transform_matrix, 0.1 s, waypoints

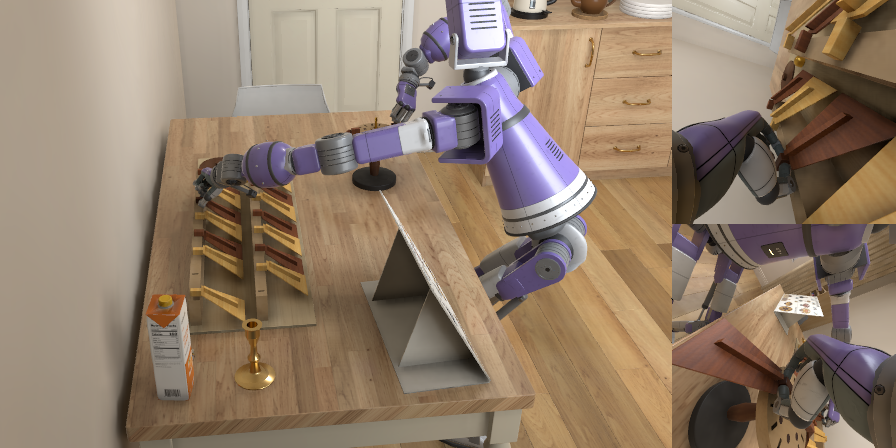R 392 -131 180, 36 37 -86, -57 81 11, 2, tips 18 35 106, 19 57 108, 6 46 63, -10 43 56. L 747 400 83, 55 29 -78, -56 82 -9, 3, tips 17 -32 107, 18 -57 108, 6 -43 74, -10 -40 66. Base. Camera -503 1949 1147, 40 -77 -50, -88 -47 1
right matrix: -0.738 -0.573 0.356 0.392 -0.451 0.811 0.372 -0.131 -0.502 0.114 -0.857 0.180; gripper: 0.002; thumb: 0.018 0.035 0.106; index: 0.019 0.057 0.108; middle: 0.006 0.046 0.063; ring: -0.010 0.043 0.056
left matrix: -0.617 -0.559 0.554 0.747 -0.486 0.824 0.291 0.400 -0.619 -0.089 -0.780 0.083; gripper: 0.003; thumb: 0.017 -0.032 0.107; index: 0.018 -0.057 0.108; middle: 0.006 -0.043 0.074; ring: -0.010 -0.040 0.066
base: 0.000 0.000 0.000

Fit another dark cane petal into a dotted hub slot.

right matrix: -0.738 -0.573 0.356 0.392 -0.451 0.811 0.372 -0.131 -0.502 0.114 -0.857 0.181; gripper: 0.000; thumb: 0.020 0.052 0.096; index: 0.022 0.040 0.097
left matrix: -0.619 -0.552 0.559 0.747 -0.475 0.830 0.293 0.400 -0.625 -0.084 -0.776 0.083; gripper: 0.000; thumb: 0.019 -0.050 0.096; index: 0.021 -0.042 0.098; middle: 0.006 -0.043 0.070; ring: -0.010 -0.040 0.063
